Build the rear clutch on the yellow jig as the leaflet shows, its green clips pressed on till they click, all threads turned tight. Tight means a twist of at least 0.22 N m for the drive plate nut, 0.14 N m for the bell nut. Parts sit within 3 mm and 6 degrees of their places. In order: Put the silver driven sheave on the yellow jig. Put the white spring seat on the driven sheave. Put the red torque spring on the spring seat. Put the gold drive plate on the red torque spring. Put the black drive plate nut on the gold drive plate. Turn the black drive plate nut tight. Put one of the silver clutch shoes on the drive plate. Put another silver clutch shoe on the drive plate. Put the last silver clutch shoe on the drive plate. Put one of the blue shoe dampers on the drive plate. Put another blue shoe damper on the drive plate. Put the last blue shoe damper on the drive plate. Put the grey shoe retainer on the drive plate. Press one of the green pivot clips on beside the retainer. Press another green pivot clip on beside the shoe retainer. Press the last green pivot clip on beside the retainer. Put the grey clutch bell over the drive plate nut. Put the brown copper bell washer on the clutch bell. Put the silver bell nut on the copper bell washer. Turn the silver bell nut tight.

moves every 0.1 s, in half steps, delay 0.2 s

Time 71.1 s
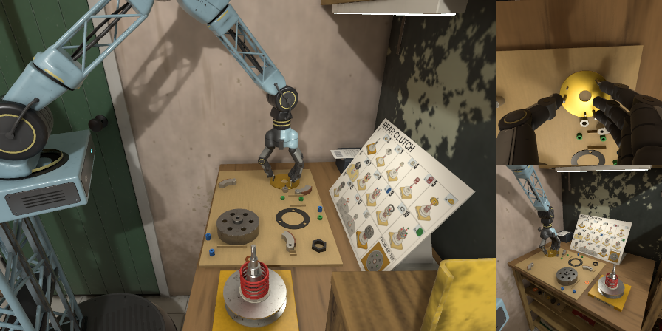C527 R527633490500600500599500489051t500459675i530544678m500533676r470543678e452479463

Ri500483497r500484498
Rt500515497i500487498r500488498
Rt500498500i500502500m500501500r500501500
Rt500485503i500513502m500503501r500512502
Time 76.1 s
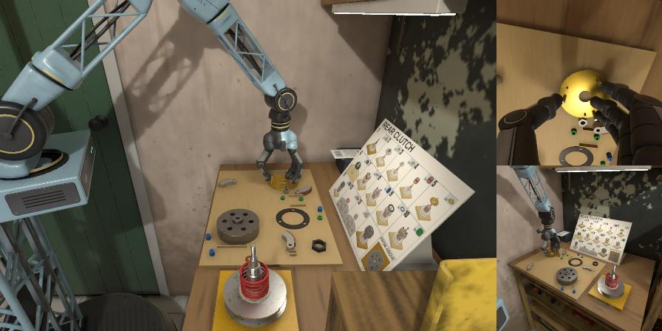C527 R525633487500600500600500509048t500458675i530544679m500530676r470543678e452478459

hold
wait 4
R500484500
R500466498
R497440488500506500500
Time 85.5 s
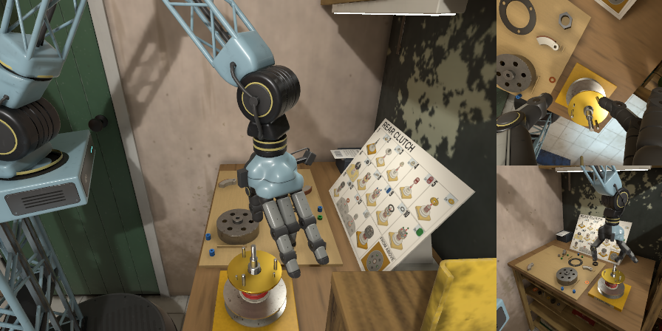C527 R511602376500600499544499410077t500441676i530623659m500542672r470625657e435455418

R531518528500506500500t500510494m500496495
R530518526500506500500t500511489m500496498
R530520526t500511486
R530522526500504498500t500510487m500498500
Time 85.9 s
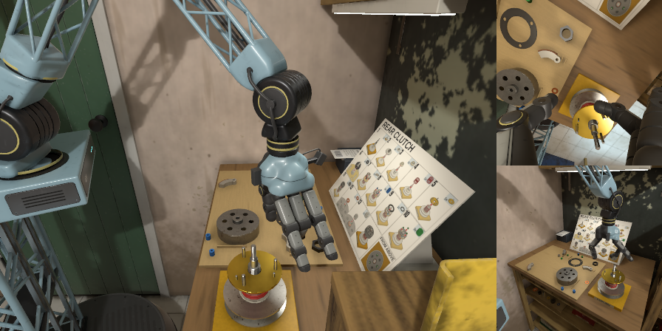C527 R517605382500600499540499408057t500453673i530623659m500534661r470625657e440459422

R530522526500506498500t500508495m500496499
R528524524498506498500t500507501i500499501m500485494r500496504
R528524524498506500500t500496502i500502498m500501500r500500499
R528526524500506500500t500498498i500502498r500501499
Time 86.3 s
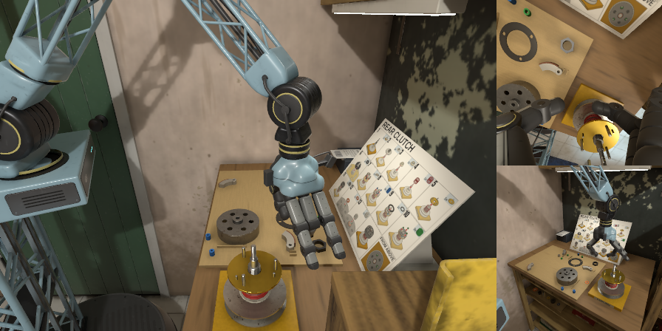C527 R524610387501600498536498407036t500467660i530623659m500526658r470624658e445463425

R528526524500506500500t500500497
R526526525500504498500i500503497
R526526525500504498500
R526528523500506498500
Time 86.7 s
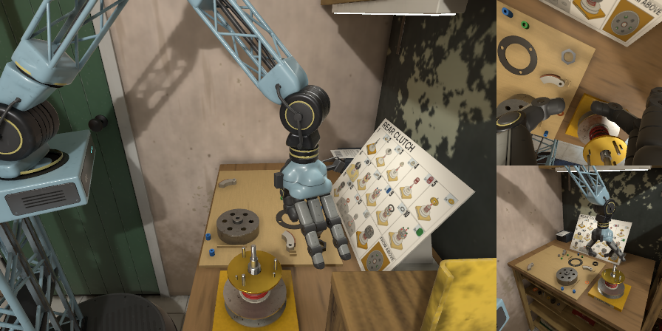C527 R529615392500600497533497405042t500465659i530622659m500530660r470625656e450468428

R528528522500506500500
R526528523500506500500
R523530521500506500500
R522528517
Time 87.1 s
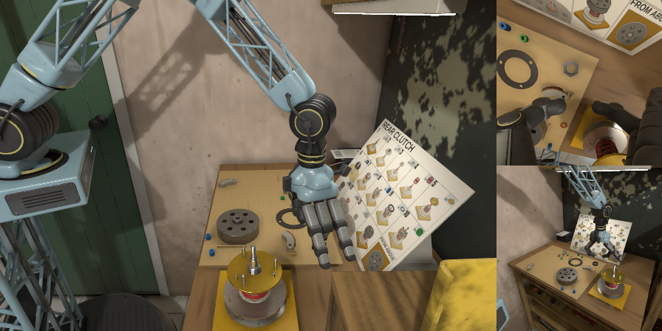C527 R534621396500600497529497404041t500466658i530622659m500531660r470625657e455473431

R520528518500504498500
R518524516500504498500
R514524515500504498500
R513522511500504500500
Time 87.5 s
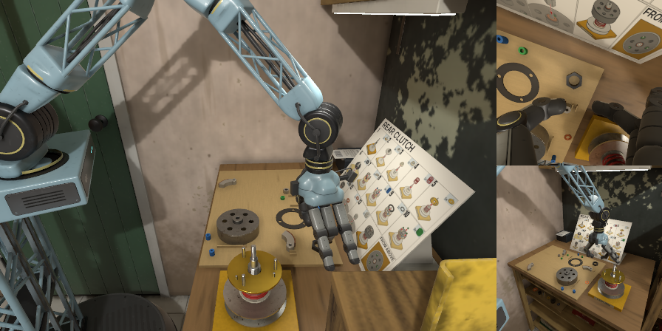C527 R539627400501600497526497403041t500467658i530622659m500531660r470625657e459479433

R512522510500504500500
R510522508
R508520506500502498500
R505516503
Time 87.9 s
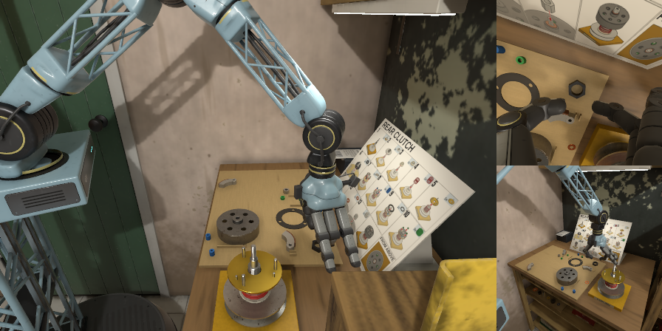C527 R541631403500600496523496403041t500467658i530622659m500531660r470625657e462483435

R502514502498502500500
R500512500
R500510500500502500500
R500506500
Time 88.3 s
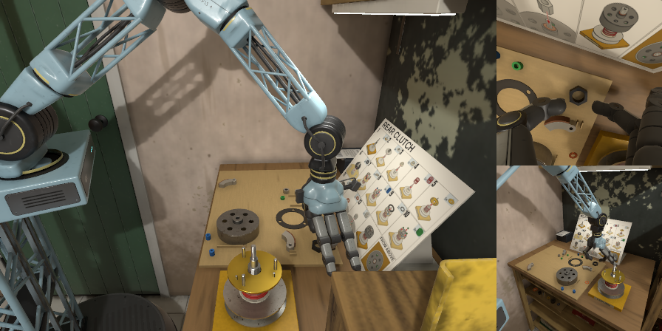C527 R542635403500600496522496403041t500467658i530622659m500531660r470625657e464485436

R500504500
hold
hold
hold
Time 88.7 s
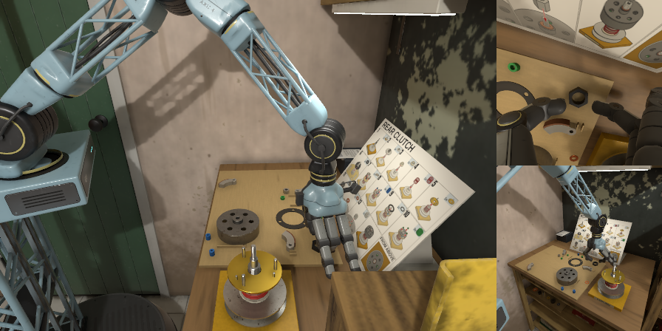C527 R542636403501600496521496402041t500467658i530622659m500531660r470625657e464485436

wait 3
R500508500500494500500
R502518500500490500500
R502526500500492500500
R502526500
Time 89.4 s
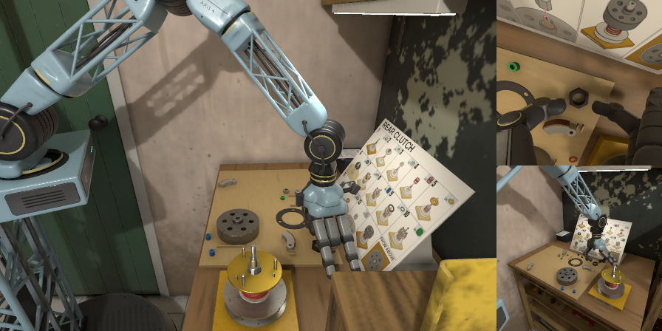C527 R542638403501600496525496403041t500467658i530622659m500531660r470625657e465486435

R500520500500498498500
R500514500
R500508500
hold
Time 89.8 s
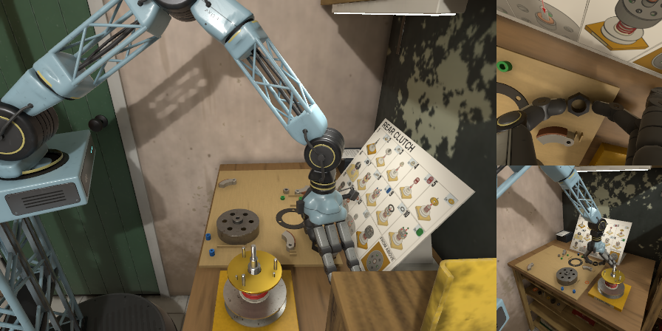C527 R543642403501600496527496404041t500467657i530622659m500531660r470625657e466488434

hold
hold
hold
Rt500499502
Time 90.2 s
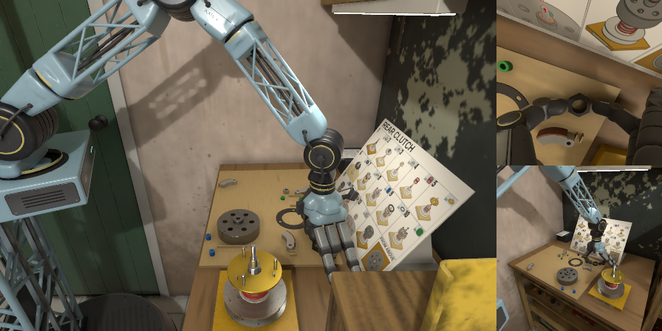C527 R543642403501600496527496404040t500467657i530622659m500531660r470625657e466488434

hold
Rt500500502i500502498m500499500
R498502498t500504501m500496500
R498500498m500495500
R500498498t500504501i500503497m500495500
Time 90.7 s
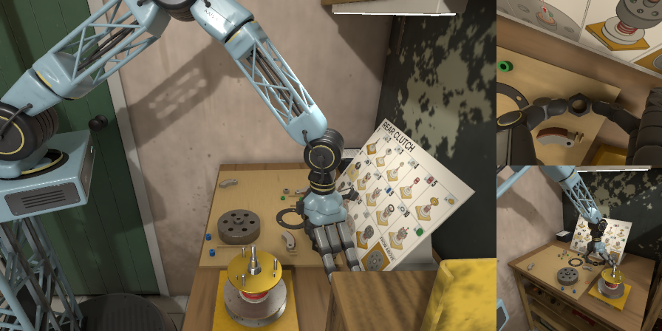C527 R543642404501600497527496404038t500468657i530622660m500530660r470625657e466488434

Rt500503500m500495500
Rt500499500i500503497m500498499r500499501
Rt500500499i500499500m500497498r500494505
Ri500497502r500493506
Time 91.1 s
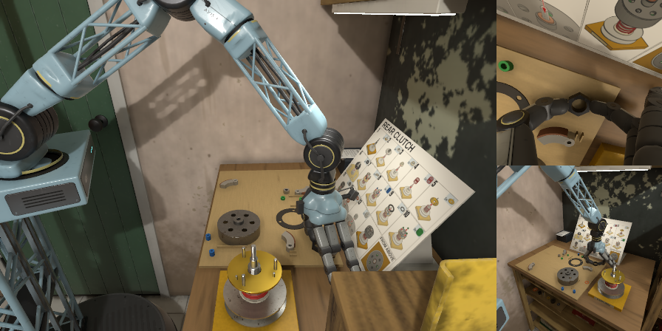C527 R543641403501600496527496404033t500471658i530621660m500527661r470625657e466488434

Rt500503499i500497503m500496499r500493506
Ri500499501r500492506
Rr500492506
Ri500499501
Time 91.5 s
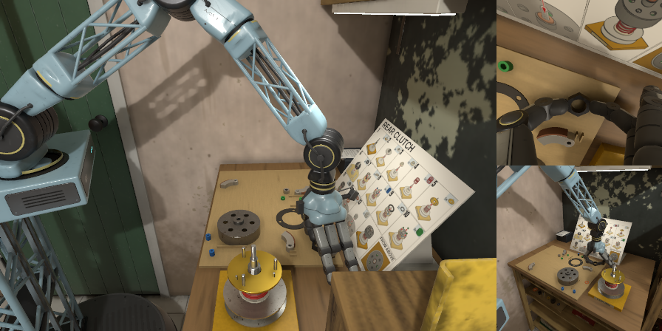C527 R543641403501600496527496404032t500470657i530615665m500526660r470616664e466488434

Rr500494504
Rr500496502
hold
Rr500497502
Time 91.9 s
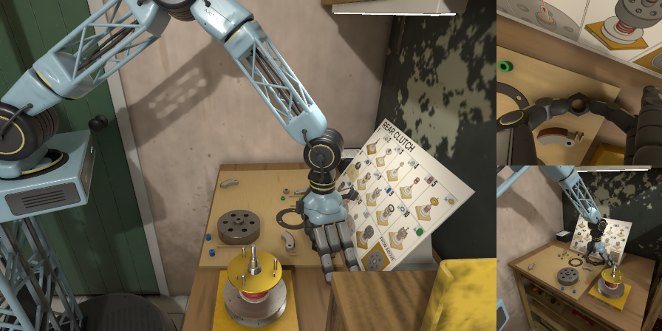C527 R543641403502600496527496404032t500471658i530614666m500526660r470608670e466488434

hold
hold
hold
hold
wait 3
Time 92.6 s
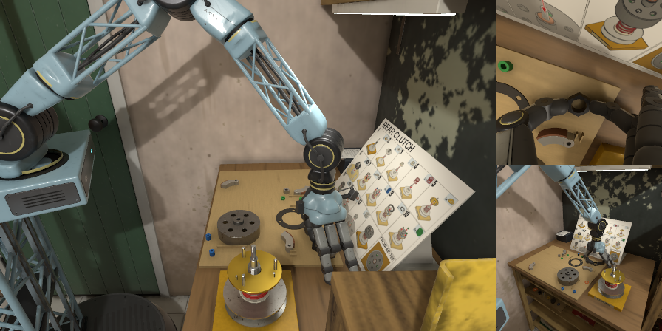C527 R543641403502600496527496404032t500471658i530614666m500526660r470606671e466488434

R500488500500498500500t500503499m500495498
R498472498500492500500t500505498i500498501m500492496r500499500
R490448492500476500500t500506498i500497502m500490496r500497501
R478430483500458502500i500495503r500495502
R464414467500442502500t500506498i500493505r500493503
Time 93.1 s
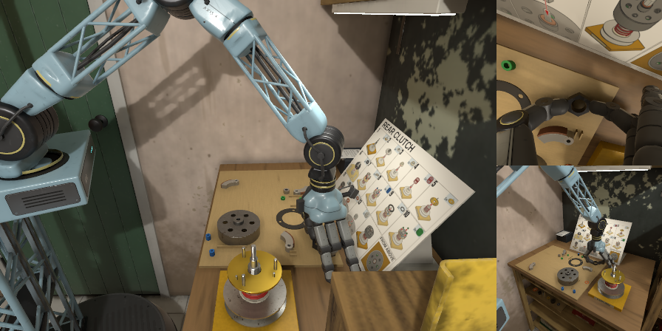C527 R543638403502600496531495405031t500471657i530613667m500525659r470604672e464484433

R453406455500434502500i500493505r500493503
R445406449500432502500i500495503r500495503
R443408447500430502500i500501499
R441412446500430502500
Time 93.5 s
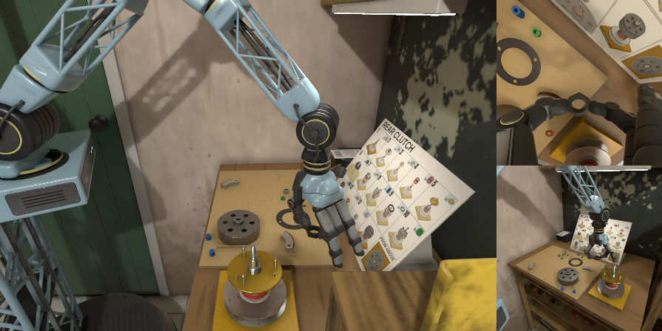C527 R535621396503600497566496425031t500471658i530606671m500525659r470597675e451469423

R440412444501430504500
R437416440501430504500
R435420439501430504500
R432428433498430502500
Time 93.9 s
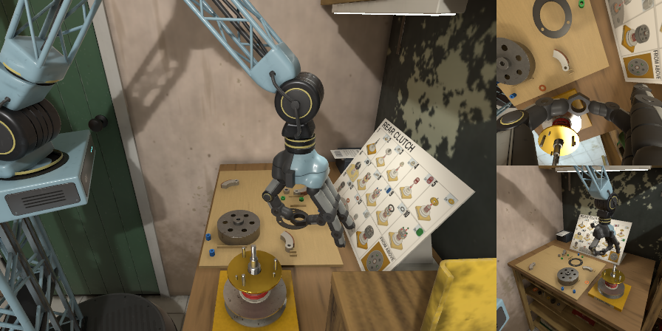C527 R523603385503600499594497466031t500471658i530603674m500525659r470595676e435456411

R427438432498430502500
R424466429499432504500
R427494430499436504500
R447526448499448504500
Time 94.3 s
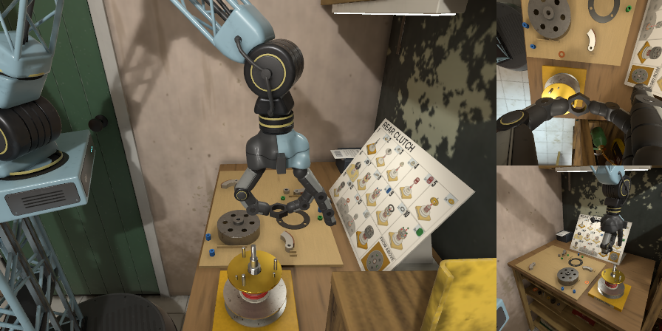C527 R509589372502600500599498515031t500471658i530603674m500525659r470595676e420448402

R469548470498462502500
R489560488500480502500
R497562495
R500556498500500500500
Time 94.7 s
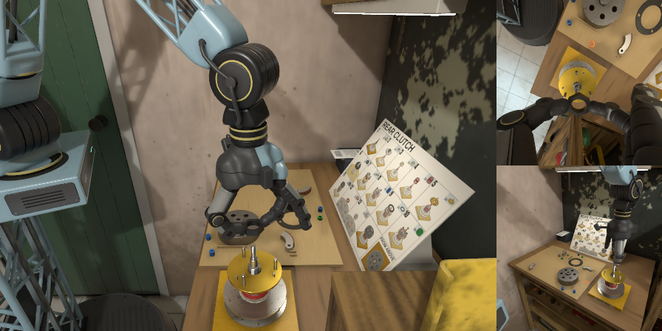C527 R499595363500600500588500547031t500471658i530603674m500525659r470595676e420449396

R498548502
R500532502
R500520500
hold
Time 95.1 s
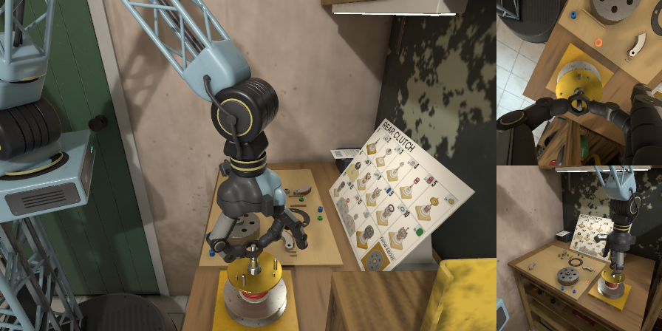C527 R499606363500600500588500548031t500471658i530603674m500525659r470595676e425453393

hold
hold
hold
hold
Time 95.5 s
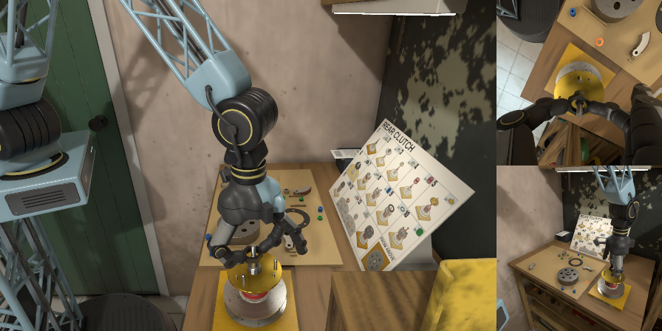C527 R499607362500600500588500547031t500471658i530603674m500525659r470595676e426453393

R502500500
hold
R504500499
R503500497t500507497m500492498r500499500
R503502497
R502508498
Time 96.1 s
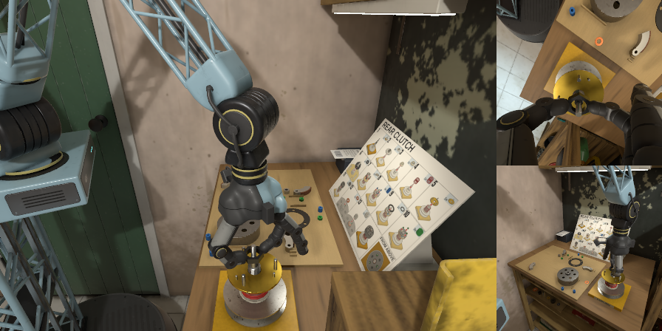C527 R500608362500600500588500547031t500471658i530603674m500525660r470595676e426453393

R500510500
R500510500m500490496
R500510500
R500510500
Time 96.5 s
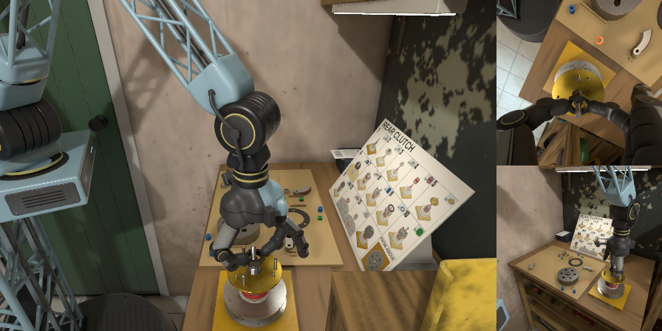C527 R500609362500600500588500547031t500472657i530603674m500526661r470594676e428454392

R500510500
R500510500
R500510500
R500510500
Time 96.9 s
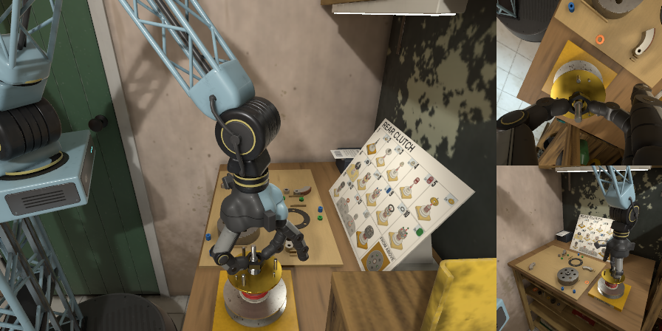C527 R500612362500600500588500547031t500472657i530603674m500526661r470594676e429455392

R498510500
R498512500
R500512500
R502512500
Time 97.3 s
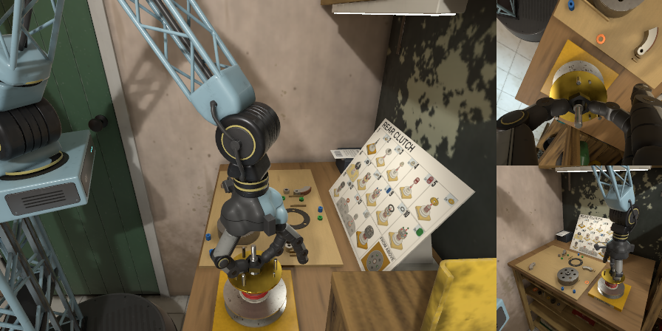C527 R500614362500600500588500547031t500472657i530603674m500526661r470594676e430456391

hold
R500498500
hold
hold
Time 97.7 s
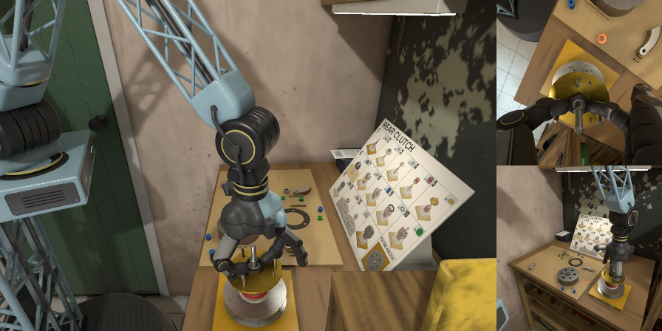C527 R500615362500600500588500547030t500472657i530603674m500525660r470594676e431457391

Rt500504499m500493498r500501500
Rt500503499i500507496m500495498r500504498
Rt500502499i500509494m500496499r500508496
Ri500510493r500510495
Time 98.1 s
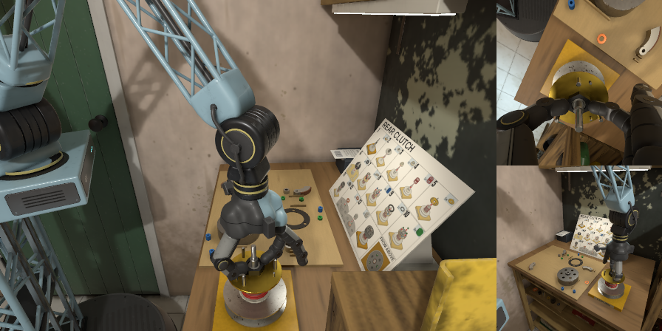C527 R500614362500600500588500547030t500472657i530604673m500525660r470596676e430457391

Ri500508494r500510494
R500502500500506500500i500504497r500508495
R500502498500528500500i500501499r500506496
R500502498500556500500
